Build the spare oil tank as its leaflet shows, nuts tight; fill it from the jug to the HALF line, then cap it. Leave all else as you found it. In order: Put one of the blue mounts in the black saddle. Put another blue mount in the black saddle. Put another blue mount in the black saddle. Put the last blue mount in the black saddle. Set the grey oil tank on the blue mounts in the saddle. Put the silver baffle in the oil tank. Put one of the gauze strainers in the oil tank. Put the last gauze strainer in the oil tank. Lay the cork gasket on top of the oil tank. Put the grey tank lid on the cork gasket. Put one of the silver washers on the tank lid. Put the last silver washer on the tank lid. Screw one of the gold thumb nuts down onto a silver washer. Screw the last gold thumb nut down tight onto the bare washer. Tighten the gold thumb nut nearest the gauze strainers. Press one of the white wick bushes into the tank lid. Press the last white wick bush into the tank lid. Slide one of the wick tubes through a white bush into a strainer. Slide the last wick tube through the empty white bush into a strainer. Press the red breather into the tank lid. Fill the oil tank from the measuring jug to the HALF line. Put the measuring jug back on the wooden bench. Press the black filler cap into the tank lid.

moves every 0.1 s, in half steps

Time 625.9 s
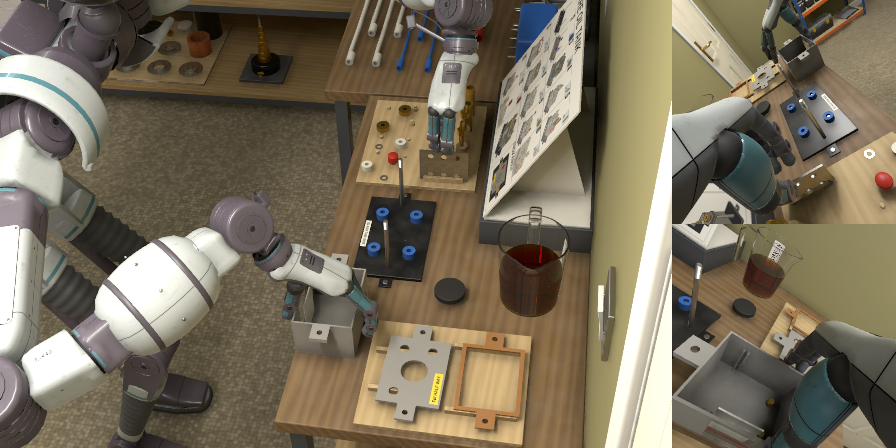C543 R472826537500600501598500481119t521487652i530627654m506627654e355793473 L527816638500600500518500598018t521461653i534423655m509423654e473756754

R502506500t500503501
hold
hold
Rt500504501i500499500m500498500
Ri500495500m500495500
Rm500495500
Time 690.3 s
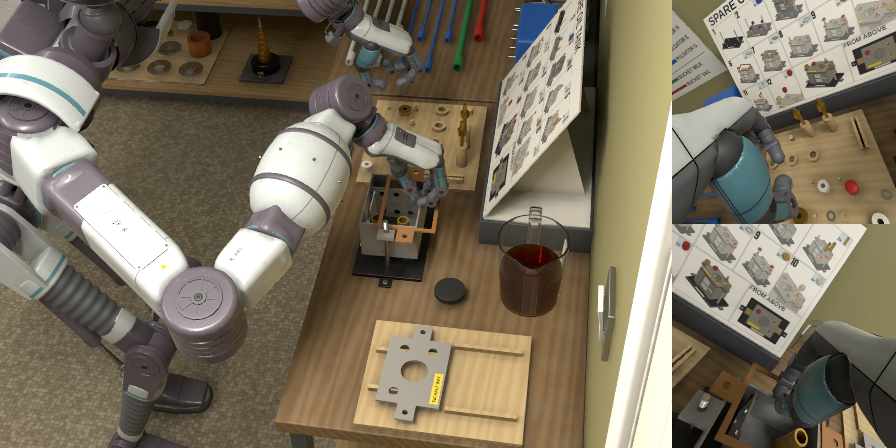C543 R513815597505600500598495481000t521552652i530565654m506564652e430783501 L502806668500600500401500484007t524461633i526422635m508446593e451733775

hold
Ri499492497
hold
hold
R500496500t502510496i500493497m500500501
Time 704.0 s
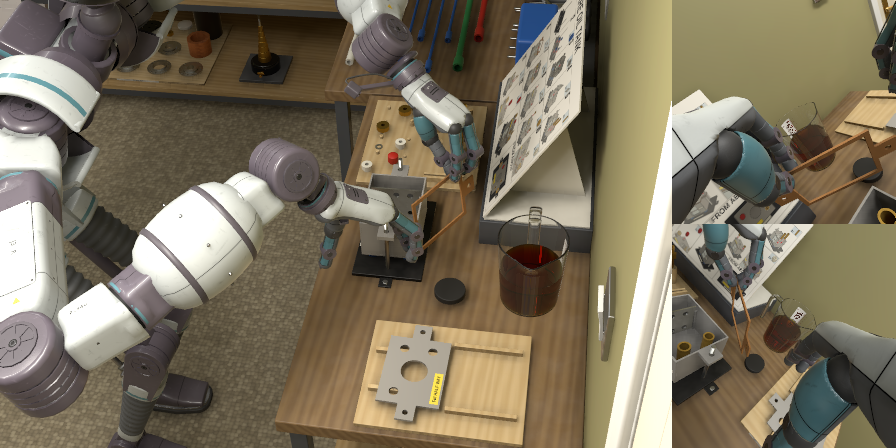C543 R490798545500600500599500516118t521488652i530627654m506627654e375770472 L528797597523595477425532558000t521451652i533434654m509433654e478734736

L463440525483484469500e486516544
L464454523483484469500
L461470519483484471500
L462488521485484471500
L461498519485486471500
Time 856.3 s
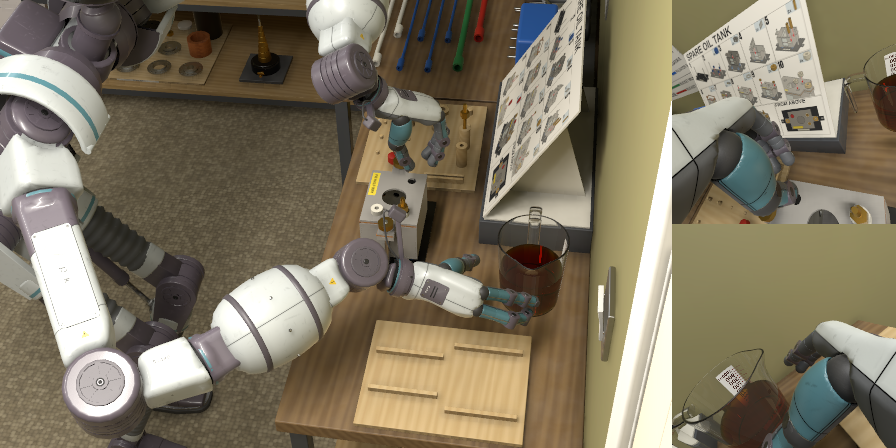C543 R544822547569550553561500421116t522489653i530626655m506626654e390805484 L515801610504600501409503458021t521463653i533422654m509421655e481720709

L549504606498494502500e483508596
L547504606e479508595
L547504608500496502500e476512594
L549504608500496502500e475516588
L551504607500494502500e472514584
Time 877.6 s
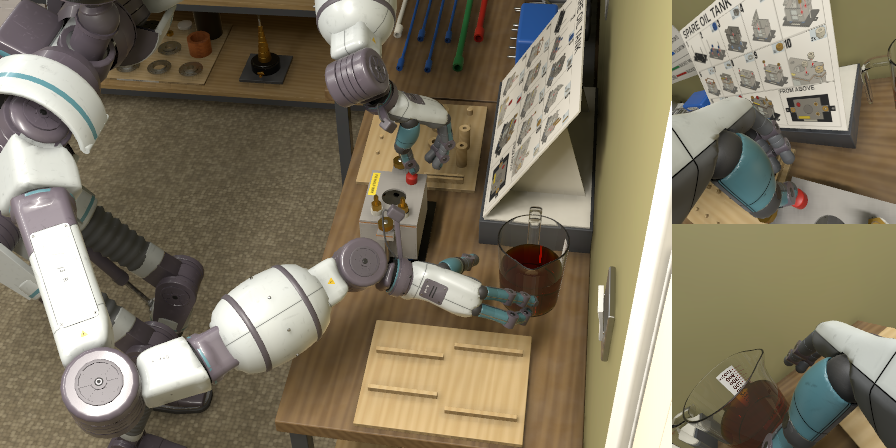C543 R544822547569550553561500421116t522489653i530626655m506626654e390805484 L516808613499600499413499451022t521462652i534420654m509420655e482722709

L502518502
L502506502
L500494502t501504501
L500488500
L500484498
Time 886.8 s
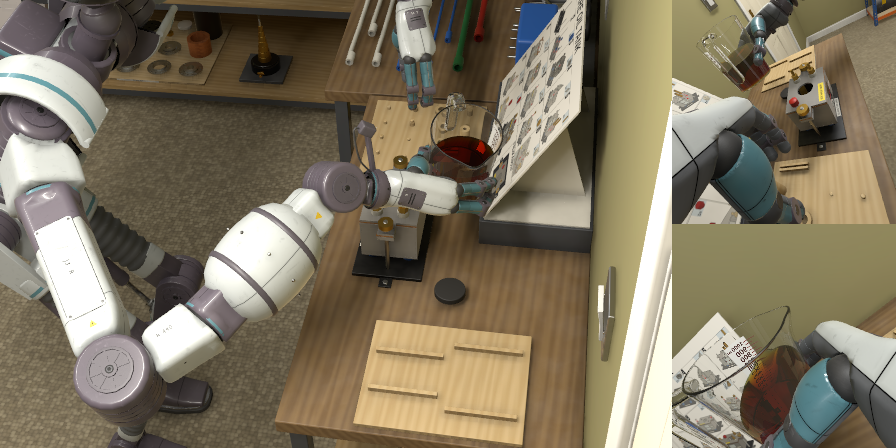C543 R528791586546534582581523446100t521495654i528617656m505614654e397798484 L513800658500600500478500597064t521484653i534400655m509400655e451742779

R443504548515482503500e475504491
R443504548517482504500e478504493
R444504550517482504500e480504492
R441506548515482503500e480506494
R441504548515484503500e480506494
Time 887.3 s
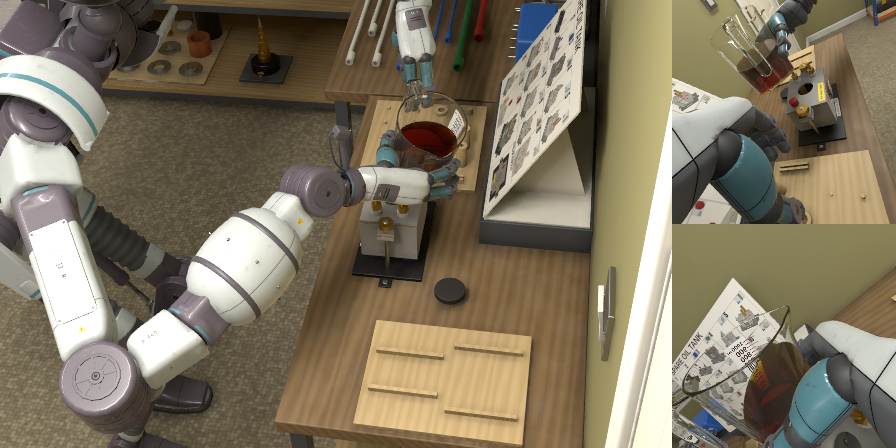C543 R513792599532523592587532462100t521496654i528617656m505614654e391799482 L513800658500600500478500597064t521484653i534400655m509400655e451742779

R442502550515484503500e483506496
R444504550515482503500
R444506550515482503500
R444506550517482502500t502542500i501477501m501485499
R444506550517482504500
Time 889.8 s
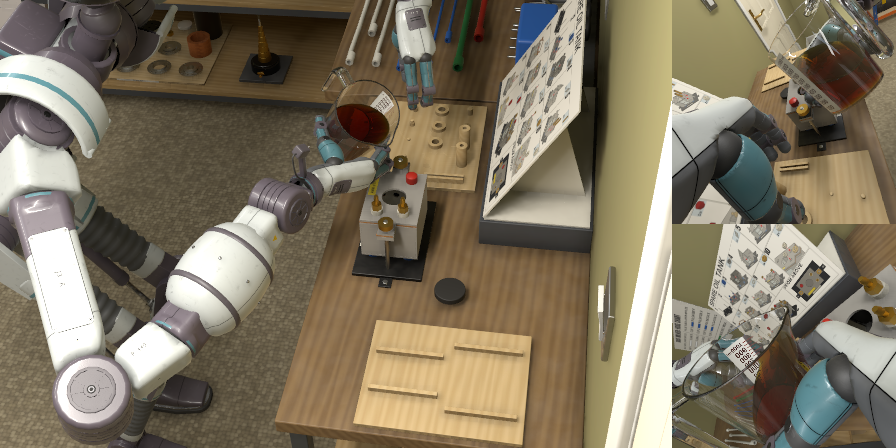C543 R483799624503498600590543498099t518496653i529616656m506615654e385807483 L513800658500600500478500597064t521484653i534400655m509400655e451742779

R491500496505498505500
R496500499505500505500
R498498502505500505500
R498498502505498505500
R498498502507500503500
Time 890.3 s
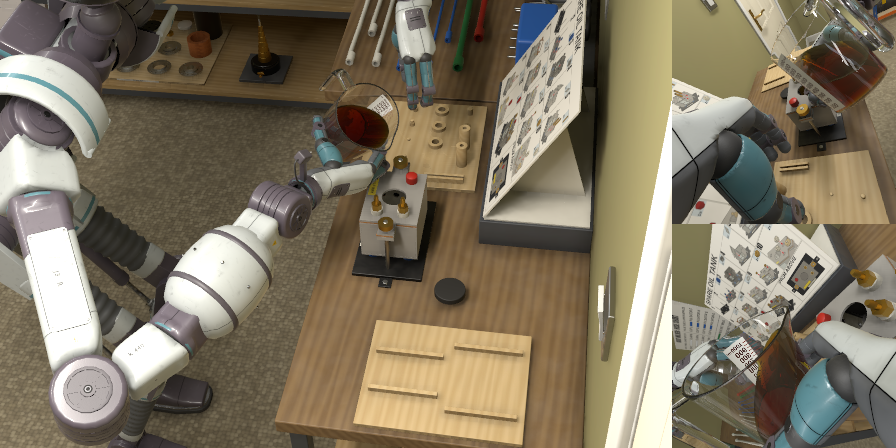C543 R482799624502494600588547501099t518496653i529616656m506615654e384806482 L513800658500600500478500597064t521484653i534400655m509400655e451742779

R498496502507500503500
R497496503505500503500
hold
R498496500500500502500
R500496500502500502500
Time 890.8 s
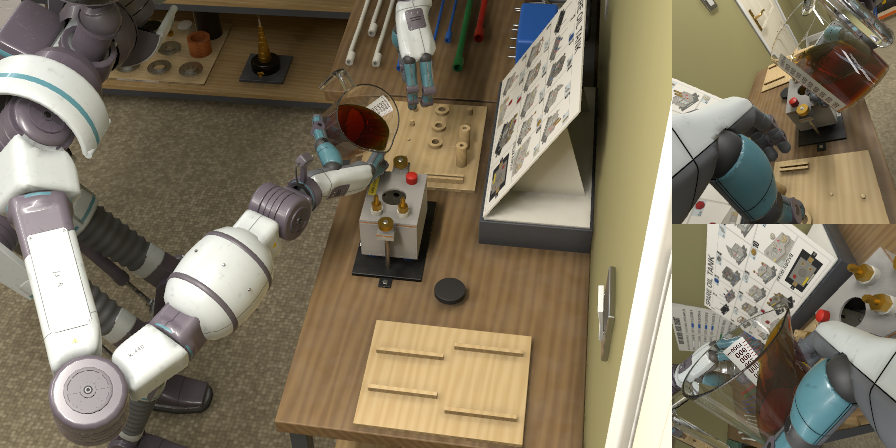C543 R482799624502490599587549503099t518496653i529616656m506615654e384807483 L513800658500600500478500597064t521484653i534400655m509400655e451742779

hold
R498498500502500502500
hold
R498496500502500502500
hold
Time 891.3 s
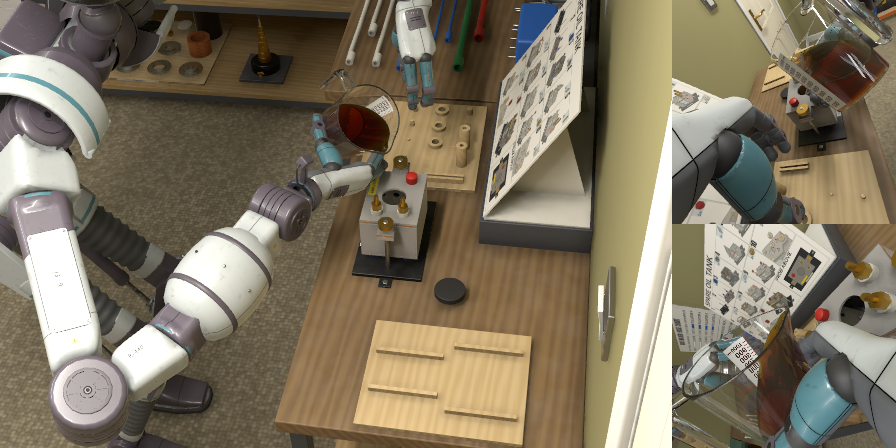C543 R482798624503488599586550504099t518496653i529616656m506615654e383807483 L513800658500600500478500597064t521484653i534400655m509400655e451742779

R500496502
R498496502502500502500
hold
R498496500
R500496500502500500500
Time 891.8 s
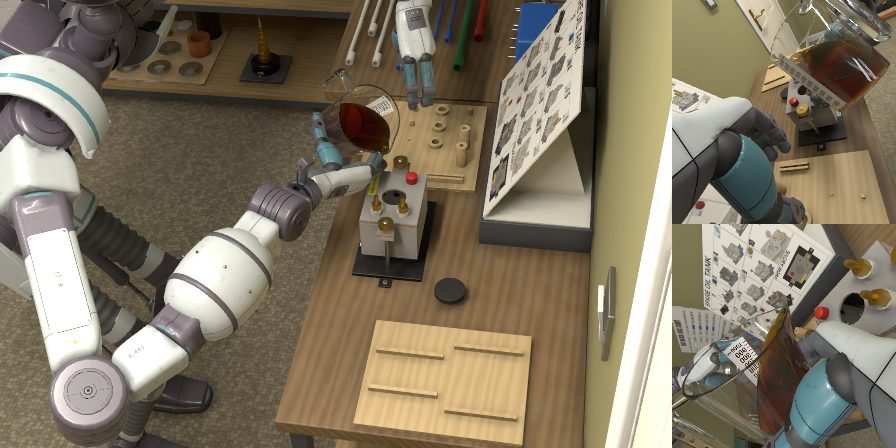C543 R482798624503486599586551505099t518496653i529616656m506615654e383808483 L513800658500600500478500597064t521484653i534400655m509400655e451742779

R500496500502500502500
hold
R498496500
R498496500502500502500
hold
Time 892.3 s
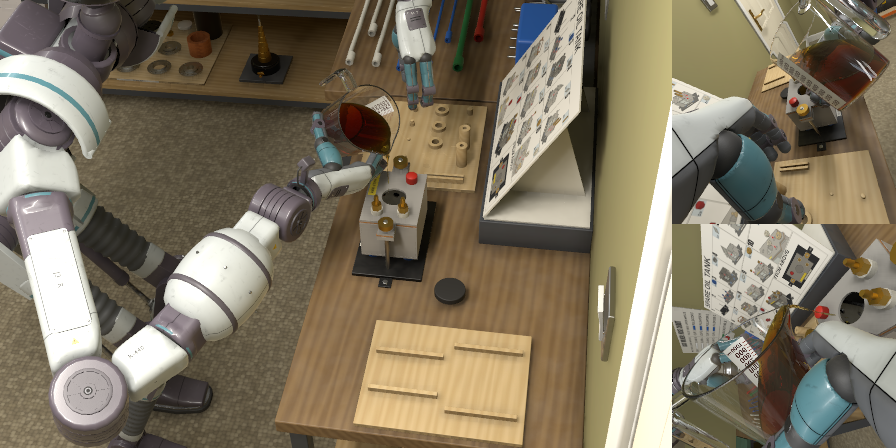C543 R482798624503484599585552506099t518496653i529616656m506615654e383808483 L513800658500600500478500597064t521484653i534400655m509400655e451742779

R500496502502500502500
hold
R498496500
R498496500502500502500
hold
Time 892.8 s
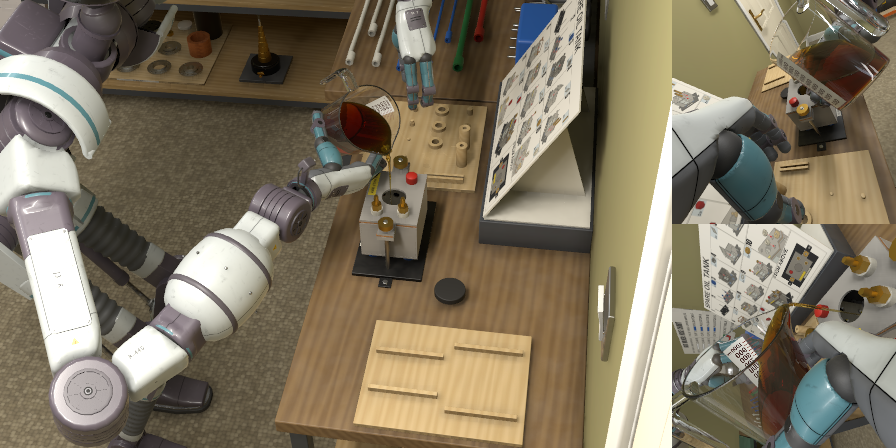C543 R482797624503483598584553507099t519496653i529616655m506615654e383808483 L513800658500600500478500597064t521484653i534400655m509400655e451742779

hold
R498496500502500500500
R498496500502500502500
hold
R500496500502500502500
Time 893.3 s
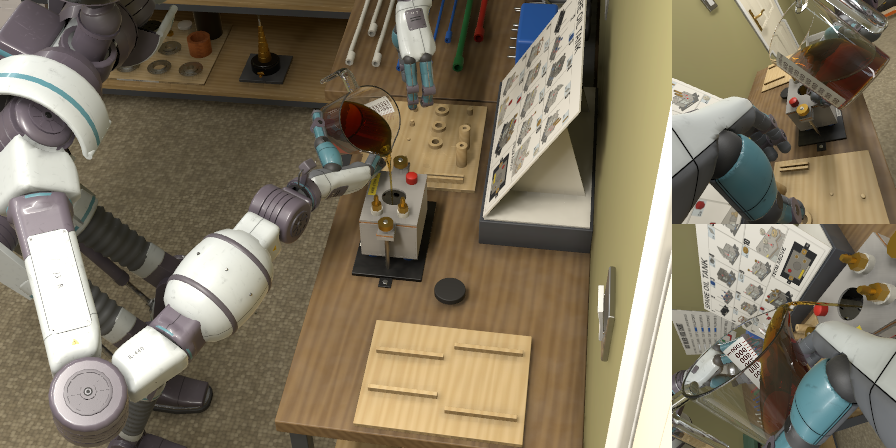C543 R482797624503481598584554508099t519496653i529616655m506615654e383809483 L513800658500600500478500597064t521484653i534400655m509400655e451742779

Re502494498
hold
R498496502502500502500
hold
R498496500
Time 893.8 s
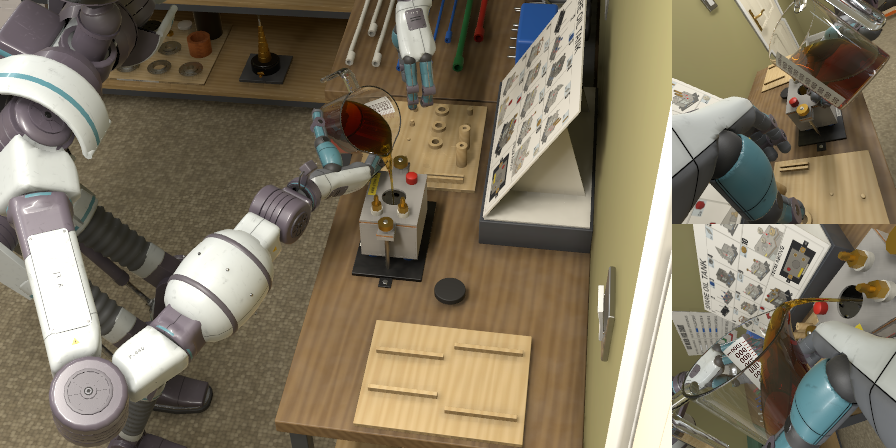C543 R482797625504479598583555509099t519496653i529616655m506615654e383808483 L513800658500600500478500597064t521484653i534400655m509400655e451742779

R500496500500500500500
R500496500502500502500
hold
R498496500502500502500
hold
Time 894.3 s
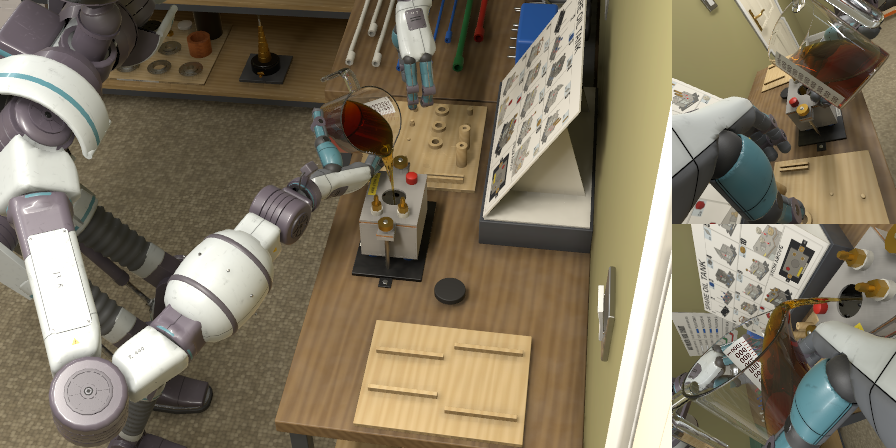C543 R482796624504477597582556510099t519496653i529616655m506615654e383808483 L513800658500600500478500597064t521484653i534400655m509400655e451742779

hold
R500498500500500500500
hold
hold
hold
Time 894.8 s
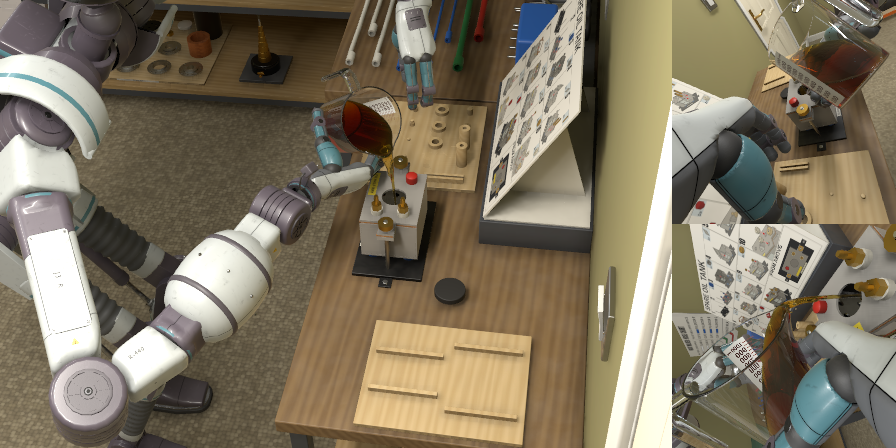C543 R482796624504477597582556510099t519496653i529616655m506615654e383808483 L513800658500600500478500597064t521484653i534400655m509400655e451742779

hold
R498496502500500502500
R498496502502500502500
R498496502502500502500
R500498500502500502500
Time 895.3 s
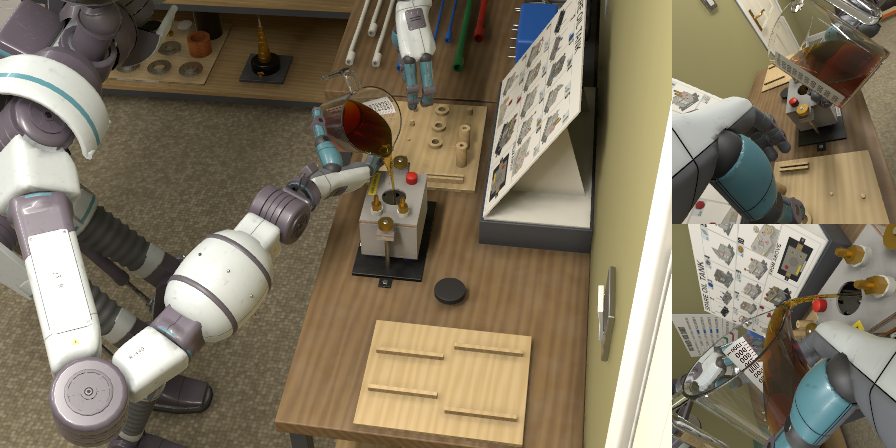C543 R482796625504475597581557511099t519496653i529616655m506615654e383809483 L513800658500600500478500597064t521484653i534400655m509400655e451742779

hold
R500498500502500502500
hold
hold
R498498500502500502500
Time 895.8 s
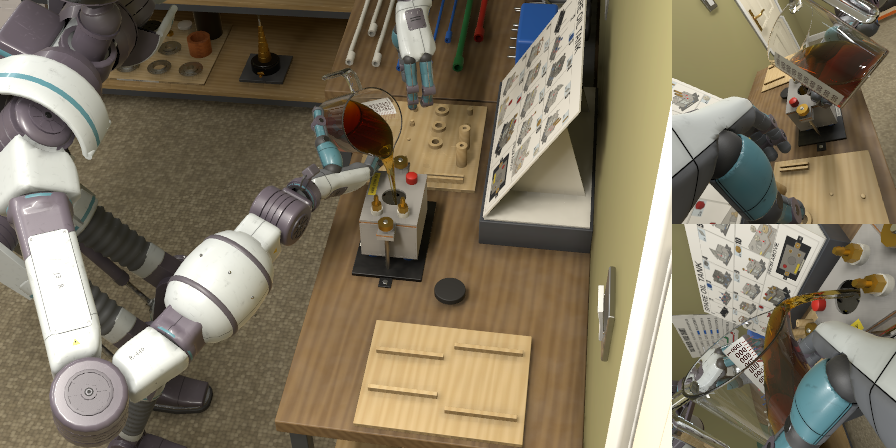C543 R482796625505474596581558512099t519496653i529616655m506615654e383809483 L513800658500600500478500597064t521484653i534400655m509400655e451742779

hold
hold
R500496500500500500500
R500496500502500502500
hold
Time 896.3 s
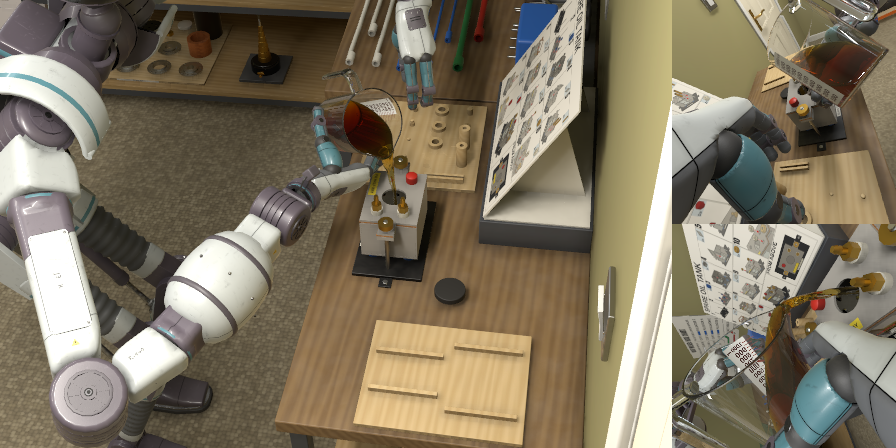C543 R482795625505472596580559513099t519496653i529616655m506615654e383809483 L513800658500600500478500597064t521484653i534400655m509400655e451742779

R498498502502500502500
hold
hold
R500496500502500502500
hold
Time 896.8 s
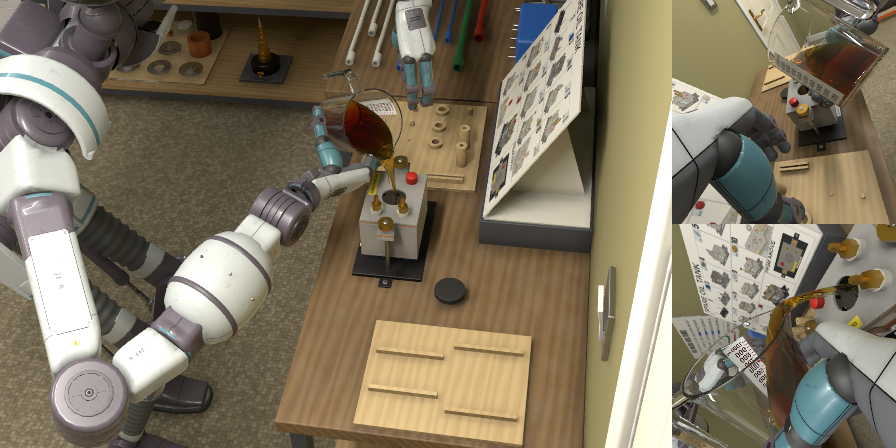C543 R482795625506470595579560514099t519496653i529616655m506615654e383810484 L513800658500600500478500597064t521484653i534400655m509400655e451742779

hold
R500498500502500500500
R500498500502500502500t503542500m500484499
hold
R498496500500500502500
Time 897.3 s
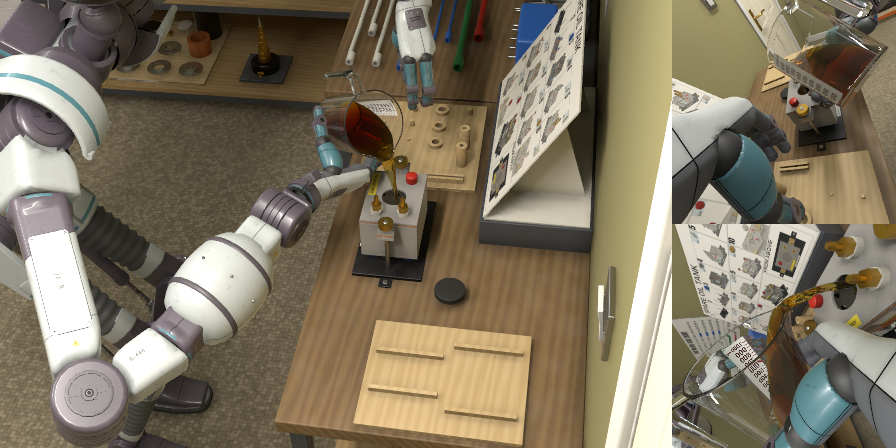C543 R482795625506469595578560515099t519496653i529616655m506615654e383810484 L513800658500600500478500597064t521484653i534400655m509400655e451742779

R498496500502500502500
hold
hold
R500498500502500502500
hold
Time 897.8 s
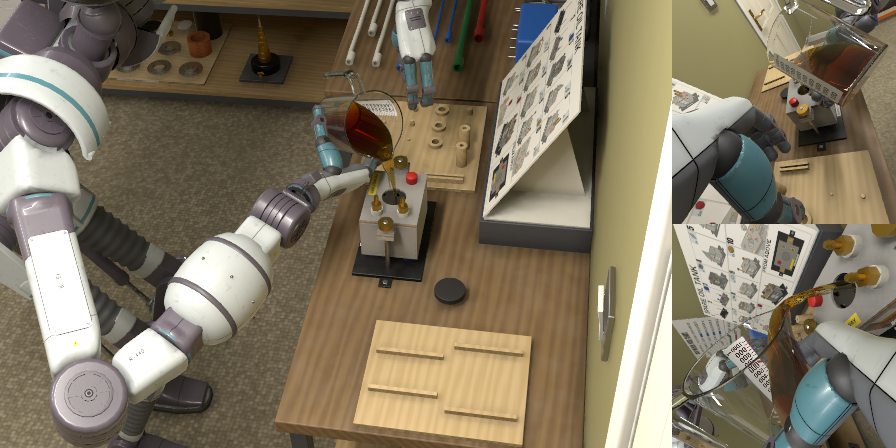C543 R482795625506467594577561516099t519496653i529616655m505615654e382810484 L513800658500600500478500597064t521484653i534400655m509400655e451742779

hold
R500498500500500500500
R500498500502500502500
hold
R498498500502500502500
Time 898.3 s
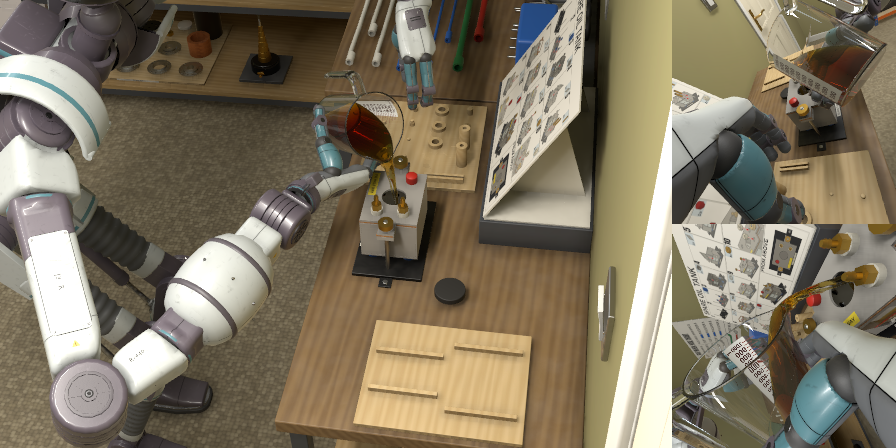C543 R482795625507465593577562517099t519496653i529616655m505615654e382810484 L513800658500600500478500597064t521484653i534400655m509400655e451742779

hold
R500496500502500502500
hold
hold
R500498500502500500500
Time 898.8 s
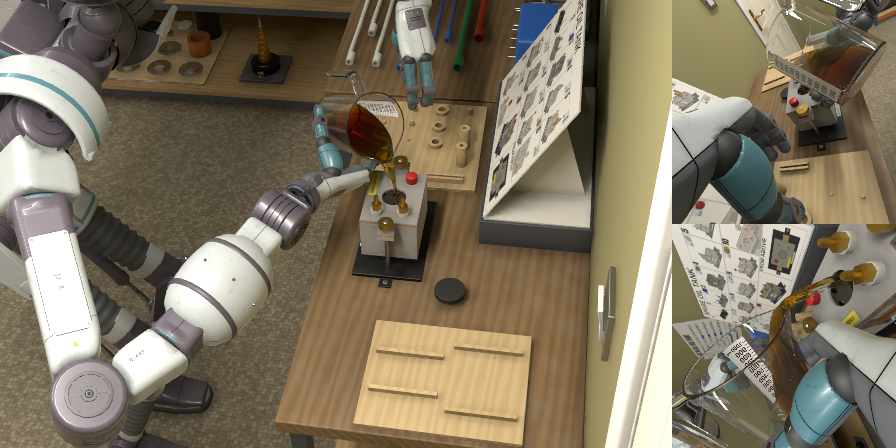C543 R482795625507464593576562518099t519496653i529616655m505615654e382811484 L513800658500600500478500597064t521484653i534400655m509400655e451742779

R500498500502500502500
hold
R498498500500500502500
R498498500502500502500
hold
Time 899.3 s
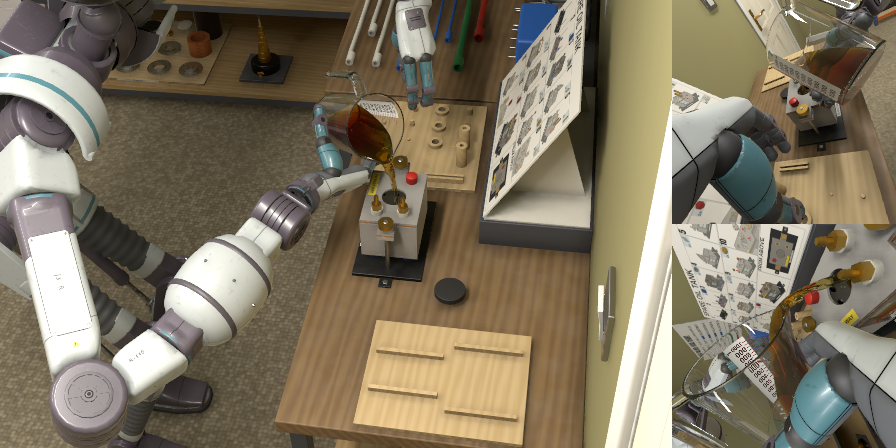C543 R482794624508462592575563520099t519496653i529616655m505615654e382811484 L513800658500600500478500597064t521484653i534400655m509400655e451742779

hold
R500498500502500502500
hold
hold
Rt502542500m501484499
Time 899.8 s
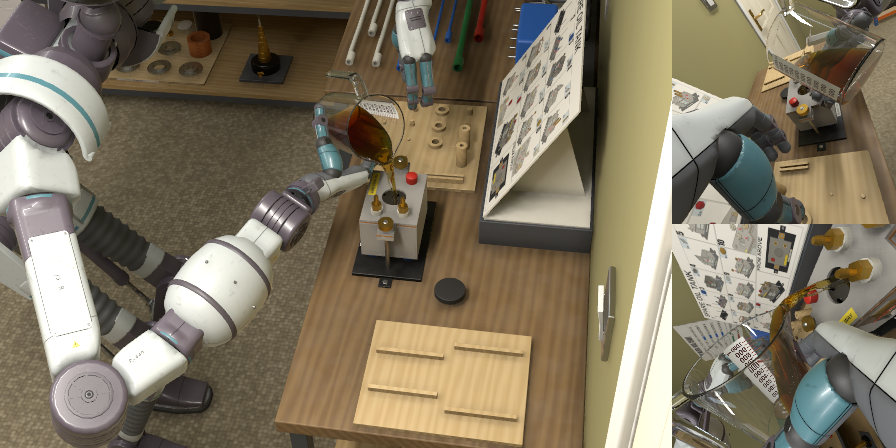C543 R482794624508460591574564521099t519496653i529616655m505615654e382811484 L513800658500600500478500597064t521484653i534400655m509400655e451742779

hold
hold
hold
R500498500502498502500
hold
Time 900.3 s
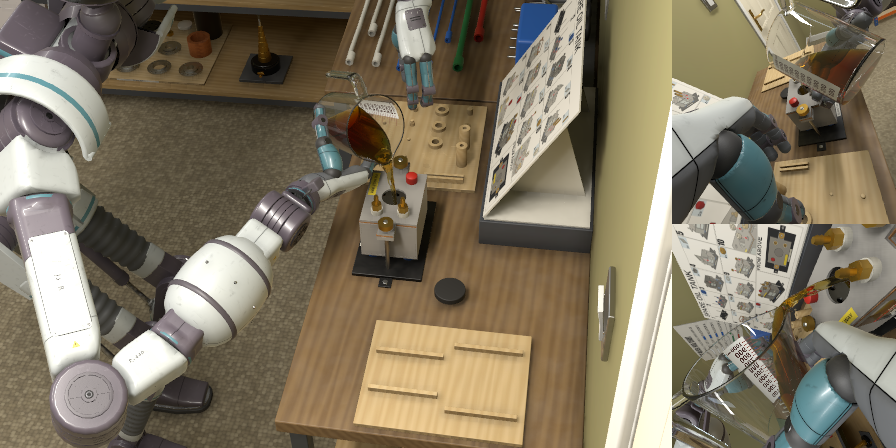C543 R482794624508460591574564521099t518496653i530616656m506615654e382811484 L513800658500600500478500597064t521484653i534400655m509400655e451742779

hold
R500500500500500502500
R500498500502500502500
R500498500
R500498500502500500500
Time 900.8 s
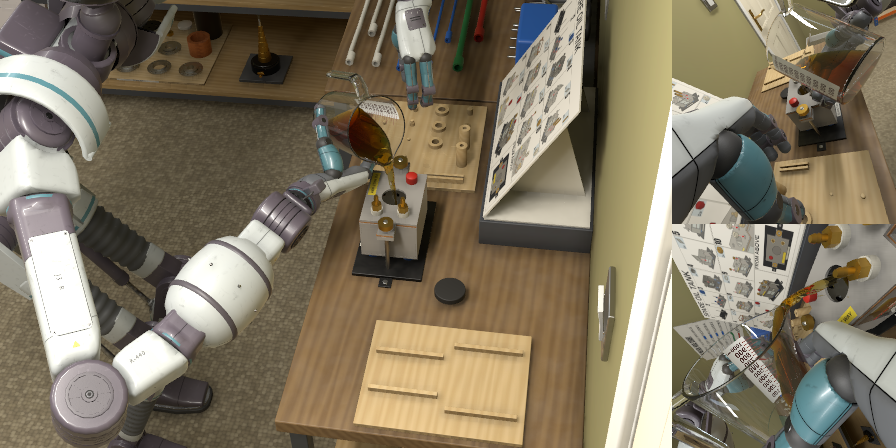C543 R482794624508458591573564523099t518496653i530616656m506615654e382811484 L513800658500600500478500597064t521484653i534400655m509400655e451742779

R500498500502500502500
hold
R500498500502500502500
hold
hold
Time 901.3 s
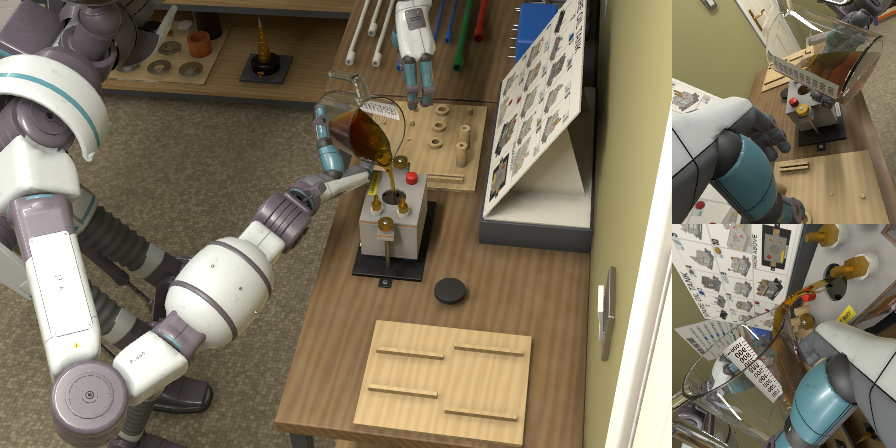C543 R482794624509457590572565524099t518496653i530616656m506615654e382812484 L513800658500600500478500597064t521484653i534400655m509400655e451742779

R502498498500500502500
R502498498502500502500
R500498500
R500498500502500502500
R500498500
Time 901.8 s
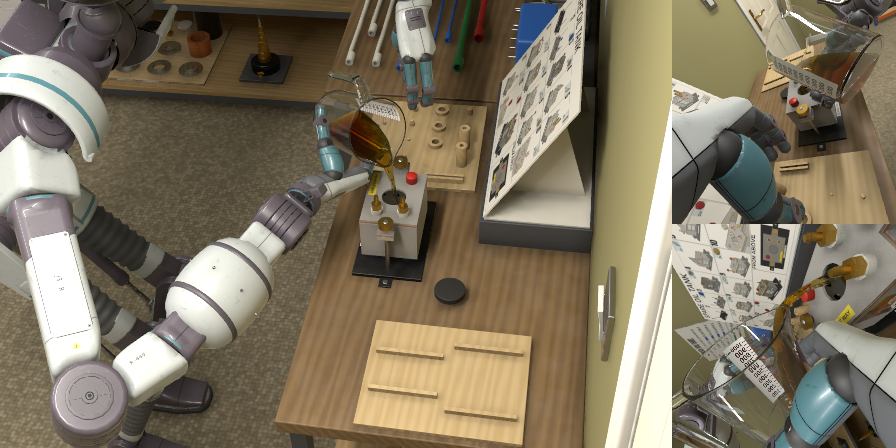C543 R482794624509455589572565525099t518496653i530616656m506615654e382812484 L513800658500600500478500597064t521484653i534400655m509400655e451742779

R500498500502500502500
hold
hold
R500498500502500502500
hold
